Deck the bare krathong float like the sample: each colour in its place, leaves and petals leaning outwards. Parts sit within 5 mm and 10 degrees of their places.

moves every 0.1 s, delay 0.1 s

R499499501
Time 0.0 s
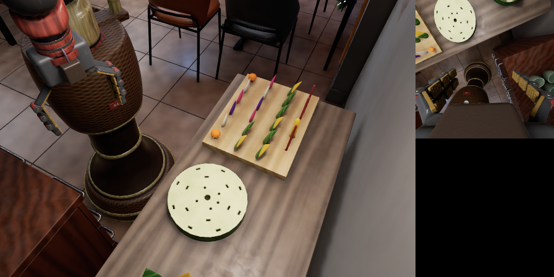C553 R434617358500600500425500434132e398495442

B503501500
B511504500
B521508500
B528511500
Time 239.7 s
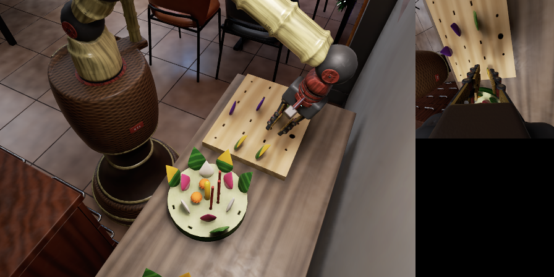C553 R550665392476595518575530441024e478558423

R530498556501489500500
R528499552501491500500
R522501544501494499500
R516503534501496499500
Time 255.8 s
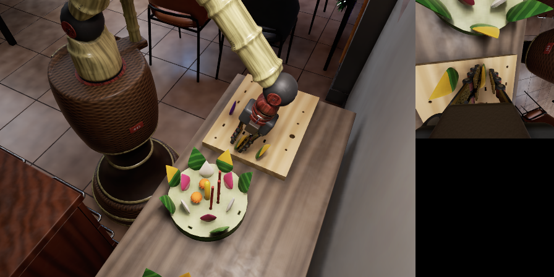C553 R522688392472595514416469545021e471553423

hold
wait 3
R499497500
R499494500
R499491500
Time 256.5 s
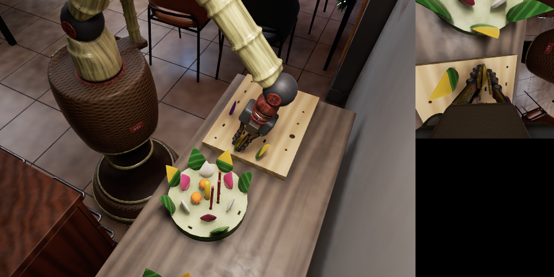C553 R522688392472595514416469545011e471553423

R498488500
R498485500
R501479499
R504472498
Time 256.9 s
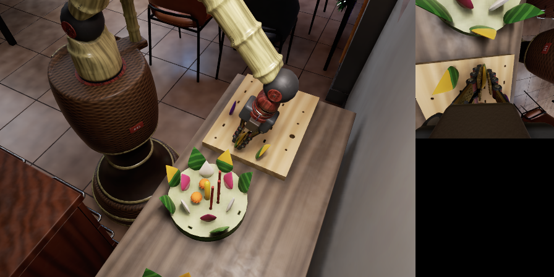C553 R522684392472595514416469545011e470551424

R508460495
R510451490
R510450480
R506456468
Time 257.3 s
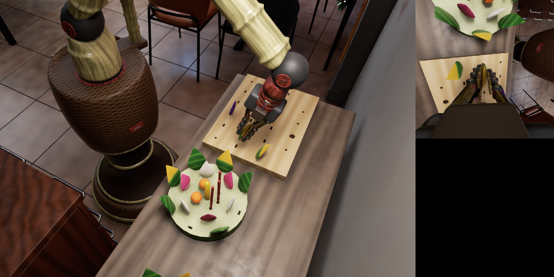C553 R525670390473595514416469545011e467546426

R500468453
R495478442
R491490436500501499500
R488498434
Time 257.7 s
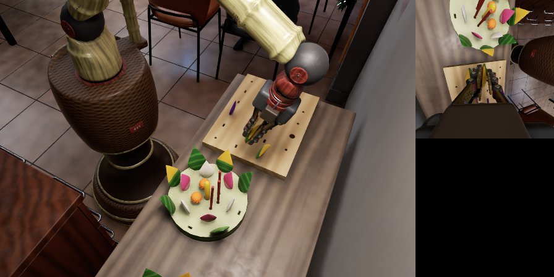C553 R526656373473595514416469545011e465548419

R487507435
R487515439
R489526448
R491534459
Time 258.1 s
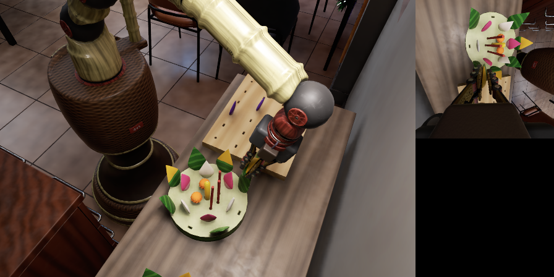C553 R522658347474595515416470546011e466558405

R493539473
R495537484
R497529494
R498520498
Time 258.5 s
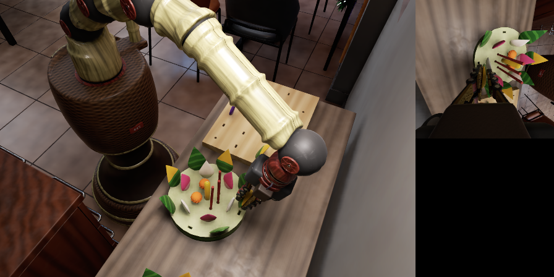C553 R520673335473595515416469546011e468570396

R499511500
R499506500
hold
hold
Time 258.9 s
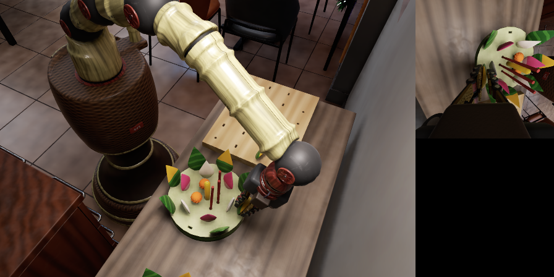C553 R520679334473595514416470546011e469573395

hold
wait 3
R497498500
hold
R497498500
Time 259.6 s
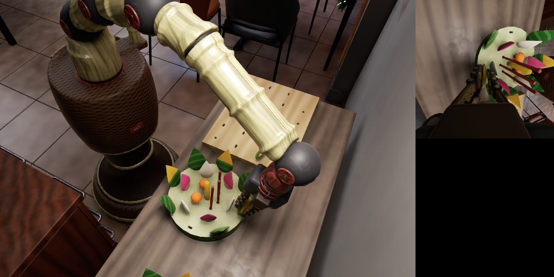C553 R520679334473595514416470546011e469573395

hold
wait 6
R499499500500500499500
R499502500499499498500
R499504500499499498500
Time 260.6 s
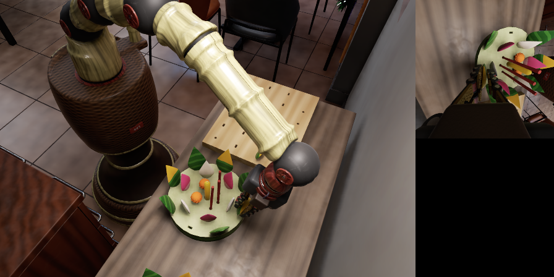C553 R520679334474596514416471546011e469573395

R499504501
R499504501
R499505501
R499505500
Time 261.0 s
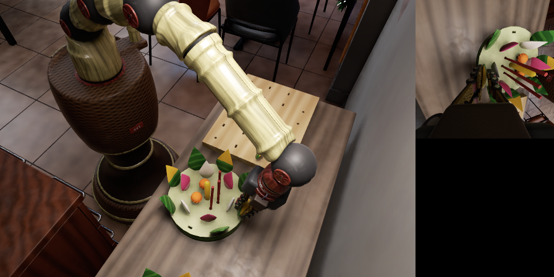C553 R520682334475596513415472545011e469573395

R499505500
R498504500
R498504501
R498504501
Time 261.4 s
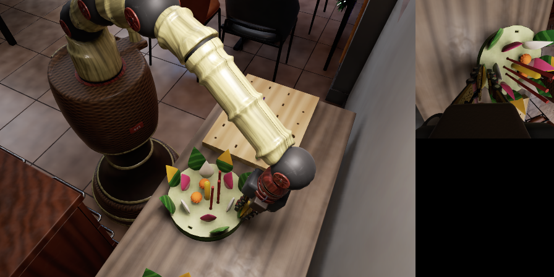C553 R520684334475596513415472545011e469574394

R499504501
R499502500
hold
hold
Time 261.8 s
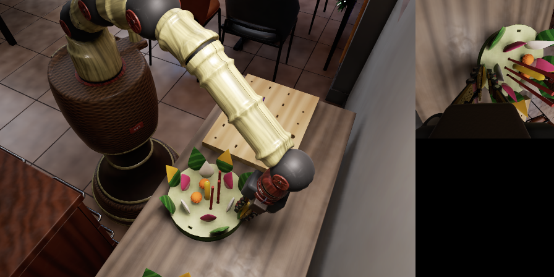C553 R520686334475596513415472545011e469575394

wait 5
R498498501500500499507
hold
hold
hold
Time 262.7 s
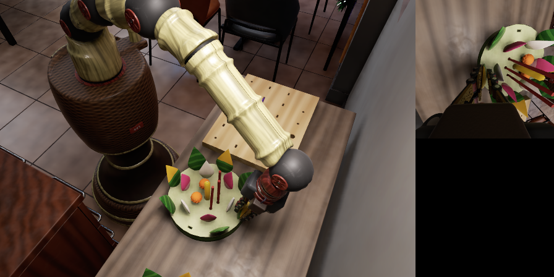C553 R520686334476596513415473545011e469575394

R499498500
hold
hold
R499495500
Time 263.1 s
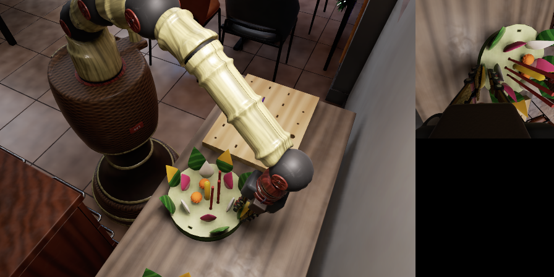C553 R520686334476596513415473545018e469575394

R500490499
R503481498
R504474498
R506469497
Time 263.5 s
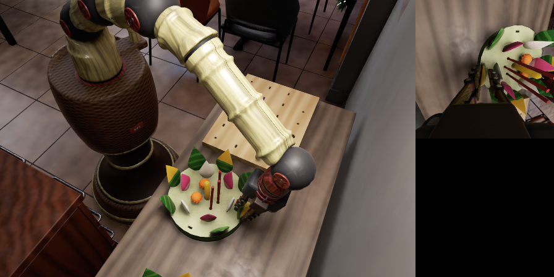C553 R521683333476596513415473545018e469574394

R506467496
R507468498
R506472502500500500505
R509478513
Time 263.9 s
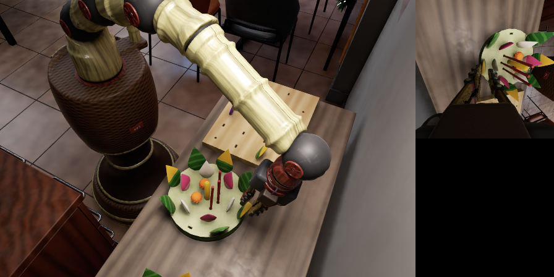C553 R524671332476596513415473545018e469572395

R512485525500500501500
R516492540
R519496551
R521497557501500501500
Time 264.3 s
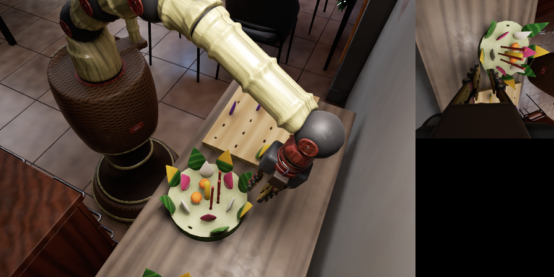C553 R529665341475596513415472545023e471568401

R521498559
R520499557
R519499554501500500500
R515500546
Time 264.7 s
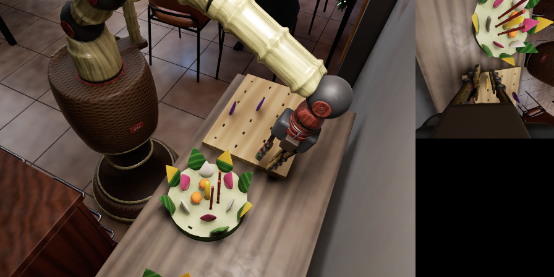C553 R538665364474596513416471545023e475562412

R511503536
R505506523501500500500
R500508513
R498507506
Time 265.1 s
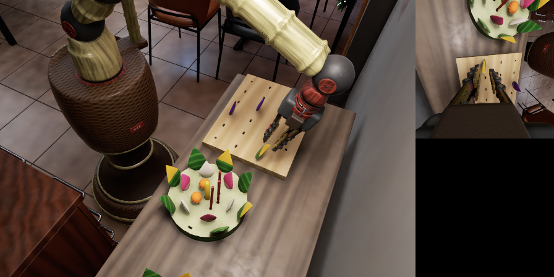C553 R544666379473595513416470544023e477559420

R497504502
hold
hold
hold
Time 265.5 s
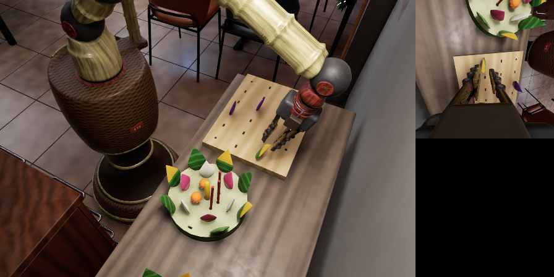C553 R543669381473595514416470544023e477560420

hold
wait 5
R497503501
R496509502
R493519503500501501500
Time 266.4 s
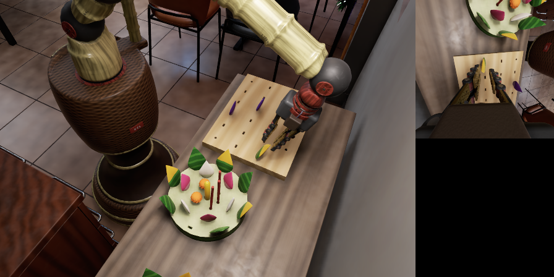C553 R543669381473595514416470544023e477560420

R492526504
R490531505
R490529505
R492522504
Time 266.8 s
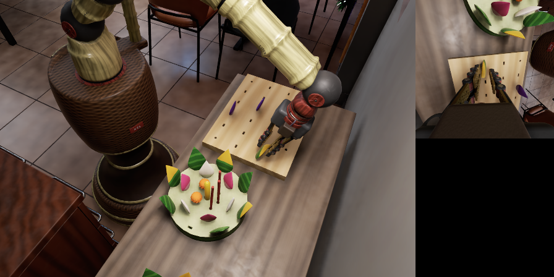C553 R541680382472595514416469545023e479563419

R493515503
R495508502
R497504501500500500487
hold
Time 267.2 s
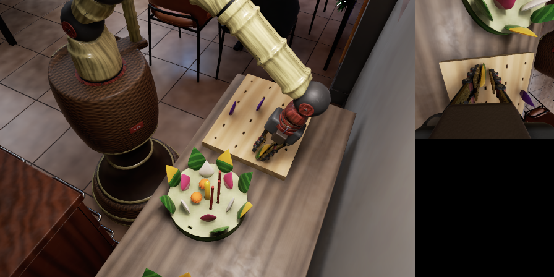C553 R538687383472595514416469545023e479565419

hold
hold
hold
hold
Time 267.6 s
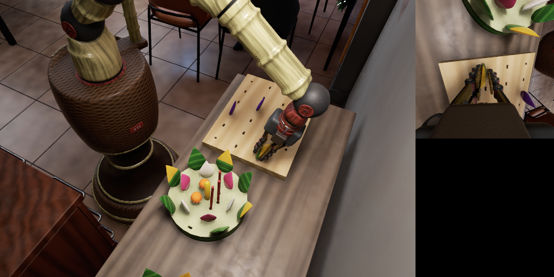C553 R538688383472595514416469545011e480565419

hold
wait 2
R498495500
R498491500
R499487500
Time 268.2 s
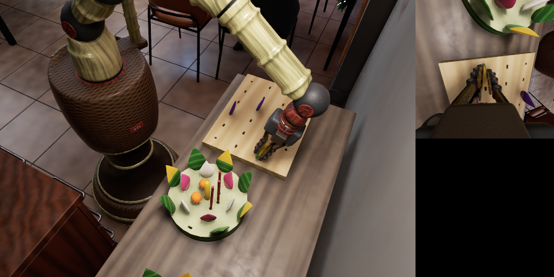C553 R538688383472595514416469545010e480565419

R499485500
R501480499
R503473498
R507462495
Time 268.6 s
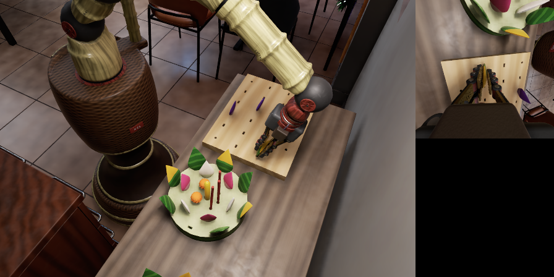C553 R538682383472595514416469545010e478562419

R509453493
R506449488500503500500
R499451483500506500500
R489456476501512500500
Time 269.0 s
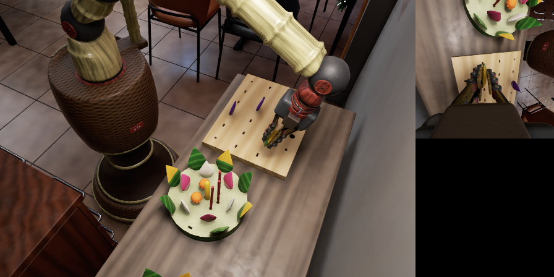C553 R542666380473595514417469546010e476558420

R480462471501517500500
R469470464500523500500
R460477460500529500500
R453485458500535500500
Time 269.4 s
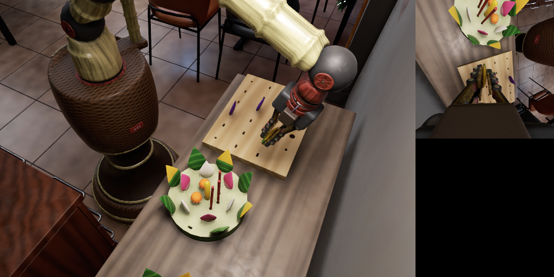C553 R537652371476595519426469560010e469554415

R450490457500538499500
R449496457500539500500
R449497458499540500500
R449498458499540500500
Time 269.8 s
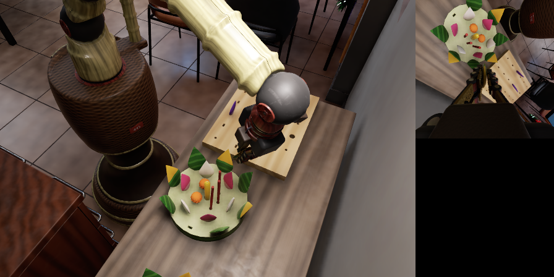C553 R517647352490595529468469590010e454548406

R449499458499538500500
R449504458499535500500
R452511460499531500500
R459521466500524500500
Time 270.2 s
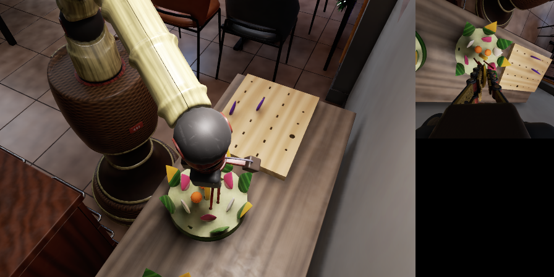C553 R497648334507595529519470594010e440545399

R469531474500517501500
R482543485499510501500
R492549494499506501500
R498547500
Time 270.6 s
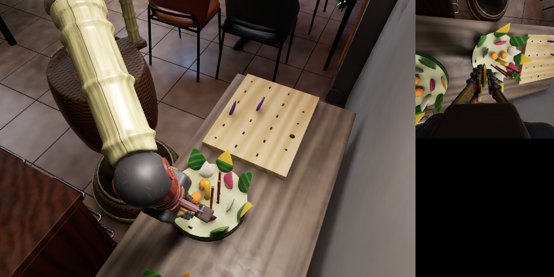C553 R484659323514595527543470585010e433549392

R500539501
R500527502
R500518503
R500509502
